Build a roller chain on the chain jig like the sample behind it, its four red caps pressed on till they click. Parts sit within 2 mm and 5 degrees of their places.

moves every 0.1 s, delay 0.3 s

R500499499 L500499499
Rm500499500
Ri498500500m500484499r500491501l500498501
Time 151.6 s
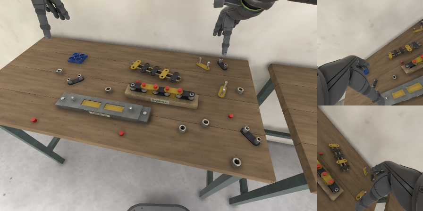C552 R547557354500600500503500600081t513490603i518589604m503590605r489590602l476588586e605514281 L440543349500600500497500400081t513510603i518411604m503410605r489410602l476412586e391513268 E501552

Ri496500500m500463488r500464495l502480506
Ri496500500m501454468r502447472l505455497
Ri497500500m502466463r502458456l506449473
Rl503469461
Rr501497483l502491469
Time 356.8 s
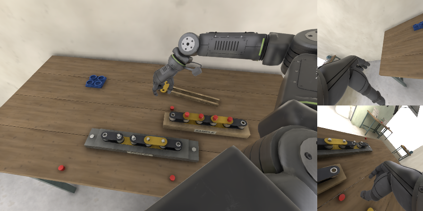C551 R508608358501600498402500482025t513514605i512564605m505537562r492534555l483533550e591549326 L362555266500600500554500416081t513510603i518411604m503410605r489410602l476412586e387538177 E467551

R506519541502533500500
R505520536501524500500
R504519528501515500500
R502514517501507500500
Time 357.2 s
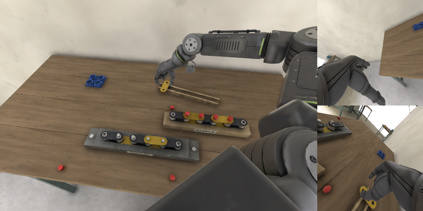C551 R510612373500600499403500524025t513514605i512564605m505537562r492534555l483533550e589548327 L362554266500600500554500416081t513510603i518411604m503410605r489410602l476412586e387538178 E467551

R501510508
R501505502
hold
R500500499
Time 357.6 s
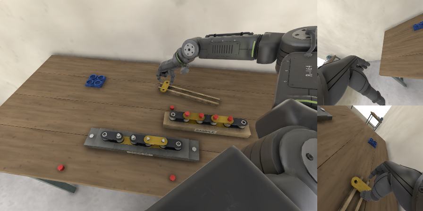C551 R511618381500600499407500537025t513514605i512564605m505537562r492534555l483533550e586549329 L362554266500600500554500416081t513510603i518411604m503410605r489410602l476412586e387538177 E467551

hold
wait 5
R501507499
R501513498
R501516498
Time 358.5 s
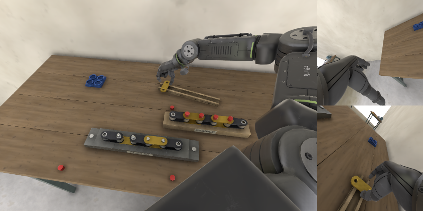C551 R511618381500600500407500536025t513514605i512564605m505537562r492534555l483533550e586549329 L362554266500600500554500416081t513510603i518411604m503410605r489410602l476412586e387538177 E467551

R501514498
R501508499
R501504499e498499502
Re499498501
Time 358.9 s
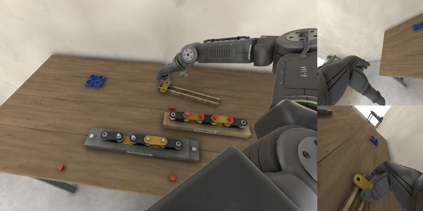C551 R511623381500600500407500537025t513514605i512564605m505537562r492534555l483533550e585551330 L362554266500600500554500416081t513510603i518411604m503410605r489410602l476412586e387538177 E467551

hold
hold
Rt500503500i500498500
Rt500505500i500495500
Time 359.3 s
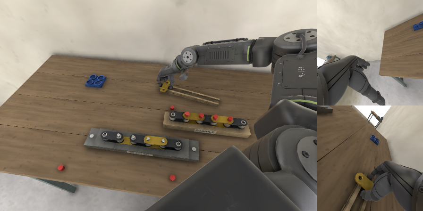C551 R511624381500600500407500536025t513514605i512564605m505537562r492534555l483533550e585551330 L362555266500600500554500416081t513510603i518411604m503410605r489410602l476412586e387538177 E467551

Rt500505500
Rt500505500i500496500
Rt500505500i500496500
Rt500505500i500496500
Rt500503500i500495500
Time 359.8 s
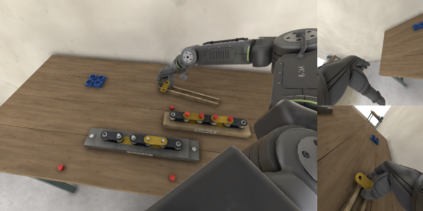C551 R511624381500600500407500536018t513518605i513561605m505537562r492534555l483533550e585551330 L362555266500600500554500416081t513510603i518411604m503410605r489410602l476412586e387538177 E467551

Rt500504499i500496499
Rt500509498i501492498m500500497r499500498l500500498
Rt500510497i501492498
R500498499t500511497i501491498r500500497l500500498
R499493497m501500497l500500498
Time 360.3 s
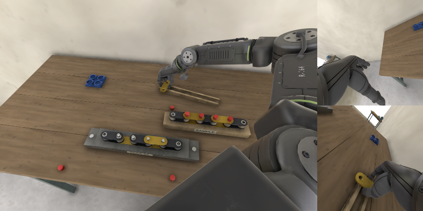C551 R511624381500600500407500536014t513521605i512558606m505537562r492534555l483533550e585551330 L362555266500600500554500416081t513510603i518411604m503410605r489410602l476412586e387538177 E467551

R497486494500498500500t501509498i501490498r500500498
R493477485501493500500m500500497r500500498l501500498
R489471476500486500500
R485469469500478500500m500500497r500500498l500500498
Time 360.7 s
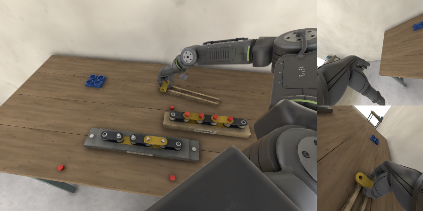C551 R511623380500600500407500536013t512522604i513558605m505537558r492534552l482533547e585550330 L362555266500600500554500416081t513510603i518411604m503410605r489410602l476412586e387538177 E467551

R483471465500471501500
R482476462500467500500e494493503
R481481459499465500500m500501498r500501498l500501498
R479485457499464500500
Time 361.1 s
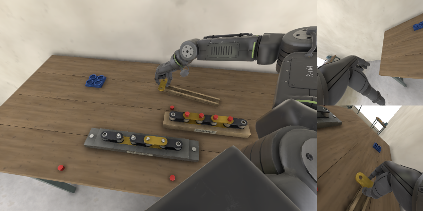C551 R507614373500600500402500520013t513522605i512558605m505537555r492534550l482533545e587548329 L362554266500600500554500416081t513510603i518411604m503410605r489410602l476412586e387538177 E467551

R478489455499464500500
R478493455499464500500
R478495454500464500500r499501499l500501500
R477498454500464500500e471499514
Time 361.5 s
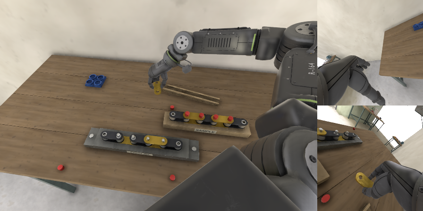C551 R500607359500600500402500479013t513522605i512558605m506538553r492534548l482534543e584546331 L362554266500600500554500416081t513510603i518411604m503410605r489410602l476412586e387537178 E467551

R477499454499464501500e468496514
R478500454499464500500e465497514
R478500455499464500500
R478501455500464500500
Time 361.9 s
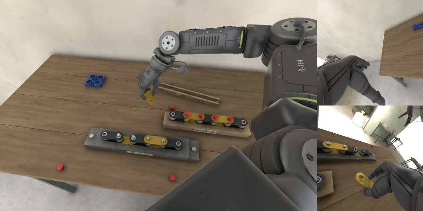C551 R493606346500600501417501445013t513522605i512558605m506538553r491535547l482535543e578546334 L362554266500600500554500416081t513510603i518411604m503410605r489410602l476412586e387538178 E467551

R478502455500465500500
R478504454500466500500e455500509
R479505455499469500500
R482506461499478500500
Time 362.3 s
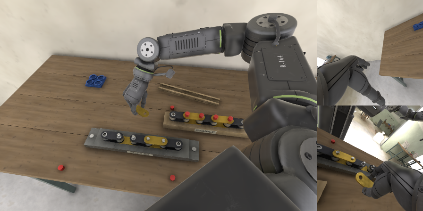C551 R485607330500600501448501415013t513522605i512558605m506538553r491535547l482535543e566546338 L362555266500600500554500416081t513510603i518411604m503410605r489410602l476412586e387538177 E467551

R486507470499487501500
R492507481
R497507490
R500504496500500500500
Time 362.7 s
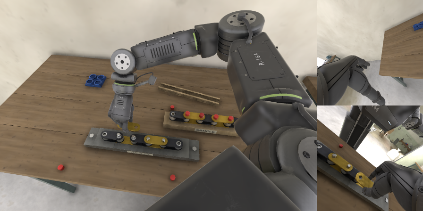C551 R477608314501600500484500401013t513522605i512558605m506538553r491535547l482535543e548546341 L362554266500600500554500416081t513510603i518411604m503410605r489410602l476412586e387537178 E467551

R501502499
hold
hold
hold
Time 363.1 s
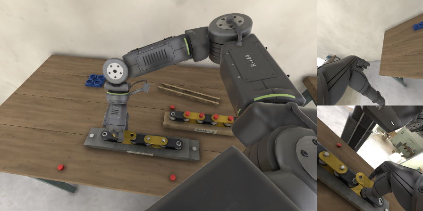C551 R475610310500600500487500401013t513522605i512558605m506538553r491535547l482535543e546547341 L362554266500600500554500416081t513510603i518411604m503410605r489410602l476412586e387538178 E467551

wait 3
R502500501499499500500
R503500502498498500500
R503500502
R503501501
R502504500
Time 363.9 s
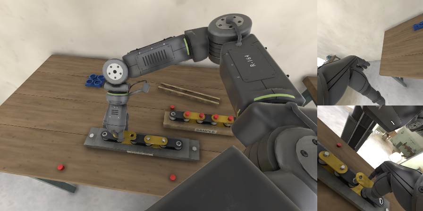C551 R476611311500600500487500401013t513522605i512558605m506538553r491535547l482535543e546548341 L362554266500600500554500416081t513510603i518411604m503410605r489410602l476412586e387538178 E467551

R501508500
R501511500
R501512500
hold
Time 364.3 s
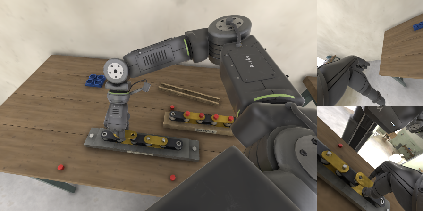C551 R476611311500600498488498401013t513522605i512558605m506538553r491535547l482535543e547549341 L362554266500600500554500416081t513510603i518411604m503410605r489410602l476412586e387538178 E467551

hold
hold
R501500499
hold
